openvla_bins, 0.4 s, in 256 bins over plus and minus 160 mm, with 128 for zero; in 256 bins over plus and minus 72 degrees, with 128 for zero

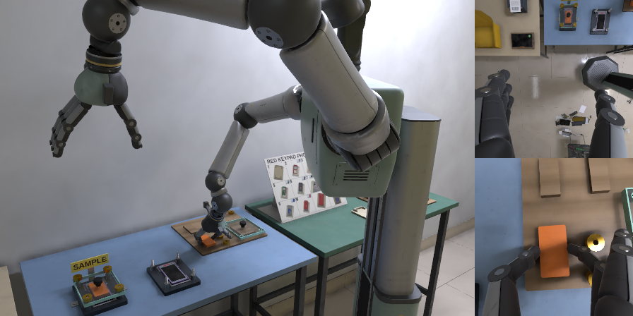R -121 322 1609, -28 70 66, 84 -16 53, 39, tips 0 -30 145, 23 93 137, 0 27 146, -23 96 135. L -266 -30 777, -21 87 44, 86 -5 51, 126, tips 0 76 145, 23 -74 147, 0 -74 147, -23 -74 147. Base. Camera 1588, 1 -96 -29

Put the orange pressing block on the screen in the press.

128 119 126 128 128 128 50 128 128 128 128 127 129 128 128 128 128 125 130 128 128 128 128 128 128 255 128 128 128 128 128 128 128 128 128 128 128 128 128 128 128
